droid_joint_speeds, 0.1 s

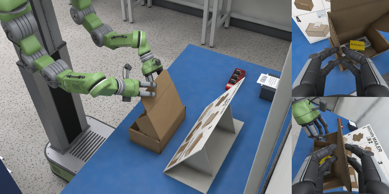R joints 11 12 70 36 90 -113 32, 665 -106 268, 39 74 -54, 86 -9 50, 16, tips 18 -15 146, 18 17 147, -18 16 147, -18 -15 147. L joints -14 -12 66 64 32 -88 107, 638 27 144, 64 -28 -72, -40 -92 0, 4, tips 19 8 146, 18 -12 146, -18 -6 146, -18 9 146. Torso joints 764. Base. Camera 1199 -896 1180, -41 58 -71, 84 54 -5

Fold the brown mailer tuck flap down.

[-0.01, -0.02, 0.02, 0.02, -0.01, 0.00, 0.01, 0.91, 0.000, 0.027, 0.000, 0.000, 0.051, 0.001, 0.000, 0.043, -0.008, 0.000, 0.024, 0.000, -0.03, -0.10, 0.03, 0.07, -0.02, -0.01, 0.03, 0.91, -0.001, 0.048, 0.000, 0.000, -0.040, 0.001, 0.000, -0.062, 0.002, 0.000, 0.042, 0.002, 0.000, 0.000, 0.000, 0.00]
